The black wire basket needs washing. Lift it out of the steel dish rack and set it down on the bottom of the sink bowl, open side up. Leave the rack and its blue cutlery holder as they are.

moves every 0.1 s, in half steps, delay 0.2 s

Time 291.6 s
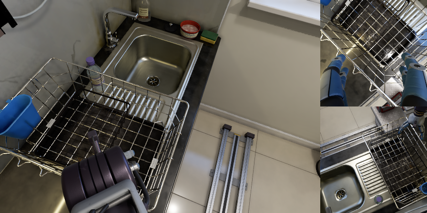C560 R474627272481595524590507544126t518426647i518574647m482574647r482426647e527524183

hold
R507496510497508506500t500504500i500496500m500496500r500504500
R521488524490518513500t500507500i500493500m500493500r500507500
R535482541484530521500t500510500i500490500m500490500r500510500
R543480554479540527500t500510500i500490500m500490500r500510500
R544482558477546531500t500509500i500490500m500490500r500510500
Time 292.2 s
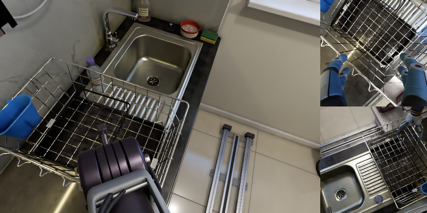C560 R477625276477595521593514535120t518432647i518568647m482568647r482432647e528524184

R540488556476548533500t500507500i500490500m500490500r500510500
R533496549476548533500t500505500i500489500m500489500r500511500
R524506547477548531500t500505500i500489500m500489500r500511500
R514522545483536523500t500506500i500489500m500489500r500511500
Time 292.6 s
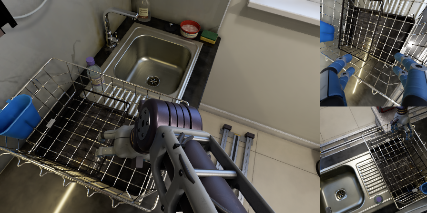C560 R485622288462591515592539497097t518443647i518555647m482555647r482445647e530525192

R504542549492518511500t500507500i500489500m500489500r500511500
R490558544t500508500i500489500m500489500r500511500
R475568531t500509500i500490500m500490500r500510500
R470566518t500509500i500495500m500495500r500505500
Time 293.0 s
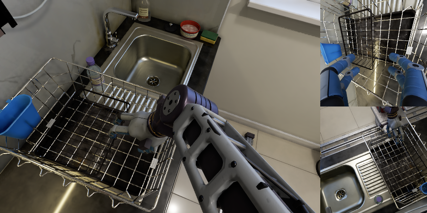C560 R487628298453587515583550473076t518450647i518542647m482542647r482458647e532529203

R473556513t500508500i500496500m500496500r500504500
R483536506t500504500
Rt500505500
R499500499t500503499i500495499m500495499r500505499
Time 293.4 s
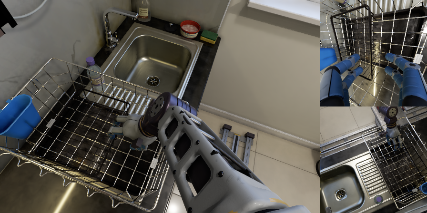C560 R482641302453587515583549474058t518461647i518535647m482535647r482465647e528534213

Rt500510498i500486497m500486497r500514497
Rt500502500i500501500m500501500r500499500
R493512504t500504501i500501501m500501501r500499501
R480530511500502503500t500504501i500500501m500500501r500500501
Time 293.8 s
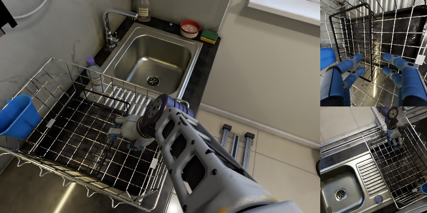C560 R481642302453587515583550474043t518468646i518527646m482527646r482473645e528535214

R473542516i500495500m500495500r500505500
R475542514500502500500t500506500
R475540511t500506500i500495500m500495500r500505500
R476538510t500506500i500495500m500495500r500505500
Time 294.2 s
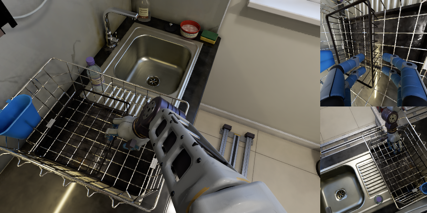C560 R477648304452586515582550473039t518472647i518527647m482527647r482473647e526538218

R480534509t500506500i500495500m500495500r500505500
R483534506t500506500i500495500m500495500r500505500
R486524503t500506500i500495500m500495500r500505500
Rt500506500i500495500m500495500r500505500
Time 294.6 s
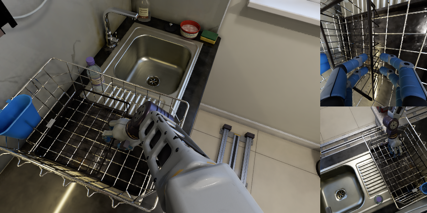C560 R472656306452587516582550473026t518480647i518521647m482521647r482479647e522542224

Rt500506500i500495500m500495500r500505500
Rt500506500i500495500m500495500r500505500
Rt500506500i500495500m500495500r500505500
Rt500506500i500495500m500495500r500505500
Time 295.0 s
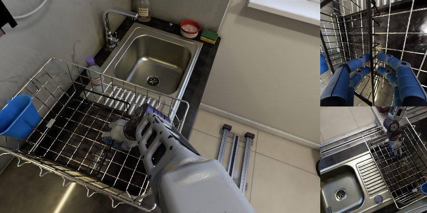C560 R471659306452587516582550473012t518488647i518516647m482516647r482484647e521543226

Rt500506500i500495500m500495500r500505500
Ri500495500m500495500r500505500
Rt500500499i500495500m500495500r500505500
Ri500499500m500495500r500505500
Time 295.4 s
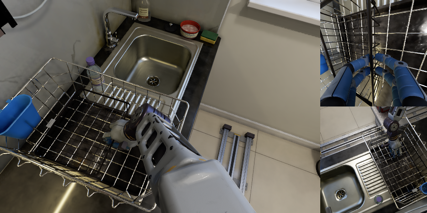C560 R471659306452587516582550473001t518494647i518510647m482510647r482490647e521543226

Rt500510495i500489494m500490495r500510495
Rt500520491i500476487m500478487r500522487
Rt500528484i500466478m500467477r500532477
Rt500519489i500475486m500478486r500522486
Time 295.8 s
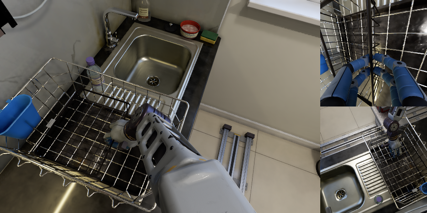C560 R471659306452587516582550473000t519495646i518507646m482505646r482496646e521543226

Rt499518490m500478486
R503486500t498520488i500471482m500474483r500525483
R507468499t498522487i500468479m500471481r500528481
R516452496t498523485i501466477m500470479r500529479
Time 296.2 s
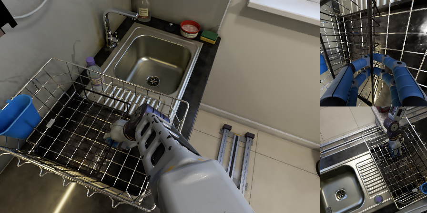C560 R471659306453587516583549473000t520497646i518507646m482504645r482496645e521543226

R521440493501500504500t498521487i501469480m500473482r500527482
R528426489t498522486i501466477m500470479r500530479
R537416486i501466478m500471480
R544408484i501466478
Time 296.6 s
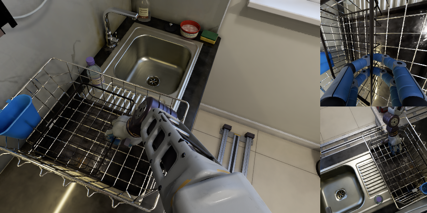C560 R474648305452587516582550472000t520498646i518508646m482503644r482496645e523539221

R545406483i501466478
R545406483i501466477
R545406483i502466477
R545406483i502466477
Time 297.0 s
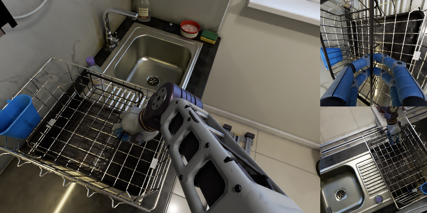C560 R484629301452586516582550473000t520498646i518507646m482503644r482496645e529532209

R544408484t497522486i502466477
R540420486i502466477
R530438490i502466477
R517462494i502466477
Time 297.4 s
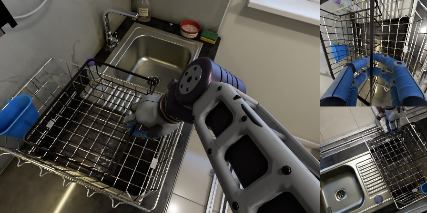C560 R493609298452586516582550472000t520498646i518507646m482503644r482496645e534527198

R507484499i502466477
Ri502466477
Ri503466477
Ri503466477
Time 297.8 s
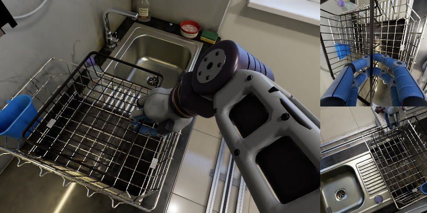C560 R497602297452586516582550472000t520498646i518507646m482503644r482496645e536526194

Ri503466477 B500497500
Ri503466477 B500490500
R500498500i503466477 B500480500
Ri503466476 B499470500
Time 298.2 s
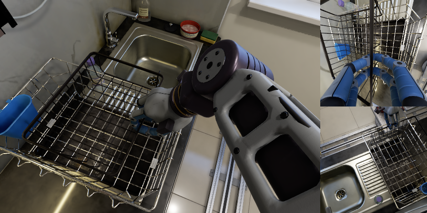C560 R497603297452587516582550472000t520498646i518507646m482503644r482496645e536526195

Ri503466476 B499461500
Ri503466476 B499453500
Ri504466476 B499446500
Ri504466476 B499440500
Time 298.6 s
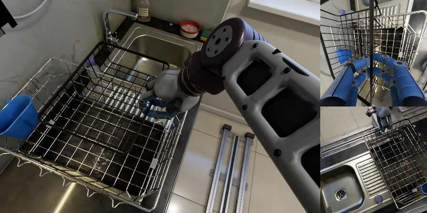C560 R502603310452587516582550472000t520498646i518507646m482503644r482496645e540526206

Rt498523485i500466478 B499436500
B499433500
B499431500
B498431500
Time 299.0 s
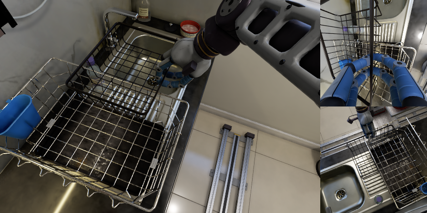C560 R512603335452587516582550472000t520498646i518507646m482503644r482496645e549526229

B498433501
B499436501
B499440500
B499446500
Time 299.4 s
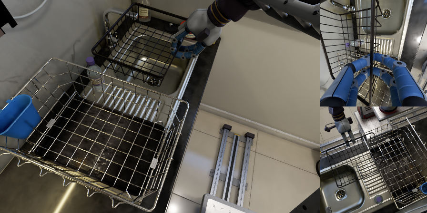C560 R522603362452587516582550473000t520498646i518507646m482502644r482496645e560526257

B499453500
B499460500
B500469500
B500479500
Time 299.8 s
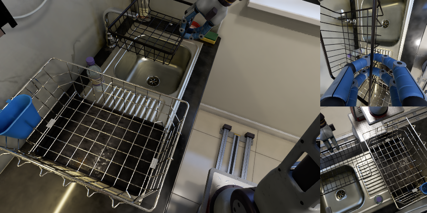C560 R531603383452587516582550472000t520498646i518507646m482502643r482496645e569526279

B499489500
hold
R500498500503500503500
R500498500
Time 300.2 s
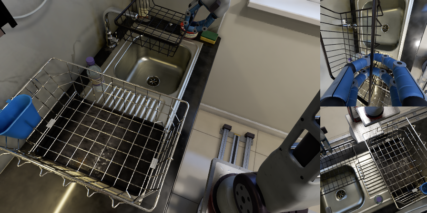C560 R534603391452587516582550472000t520499645i518507646m482502643r482496645e573526289

hold
hold
R507520521
R513542544
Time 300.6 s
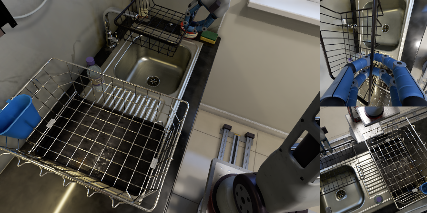C560 R533603391452586516582550473000t520499645i518507646m482502643r482496645e573526288

R519562564500498503500
R521570572501496501500
R521582575
R519586569501498501500
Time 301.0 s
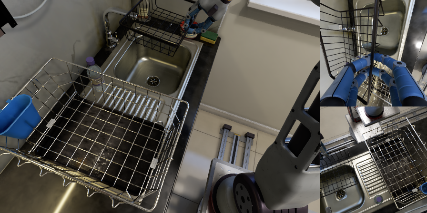C560 R536613401452586515582550474000t520499645i518507646m482501643r482495645e573529298

R514594559
R510602549
R504608533
R497612517
